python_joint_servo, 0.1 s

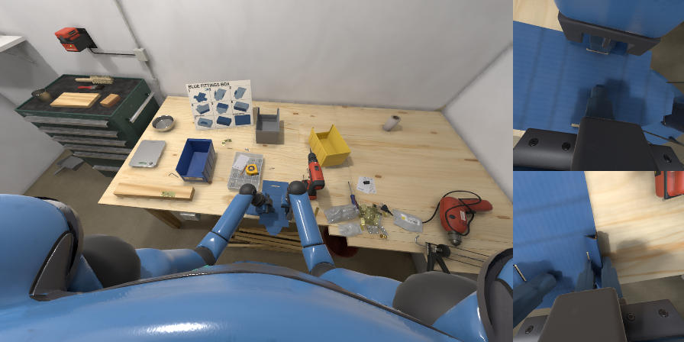R joints -14 3 91 0 -94 15, 440 -124 836, 0 0 -100, -1 -100 0, 13. L joints -22 4 83 30 -75 -72, 431 -39 829, 1 -52 -85, -100 -2 0, 0. Torso joints 771. Base. Camera 99 7 1684, 55 6 -83, 10 -99 0
right.servo_j([-0.249, 0.044, 1.595, -0.002, -1.640, 0.255])
right.gripper.move(0.013)
left.servo_j([-0.376, 0.066, 1.445, 0.523, -1.317, -1.260])
left.gripper.move(0.000)
torso.move(0.771)
base.move(0.000, 0.000, 0.000)

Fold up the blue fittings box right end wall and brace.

right.servo_j([-0.253, 0.046, 1.589, 0.001, -1.636, 0.260])
right.gripper.move(0.012)
left.servo_j([-0.376, 0.069, 1.432, 0.525, -1.309, -1.264])
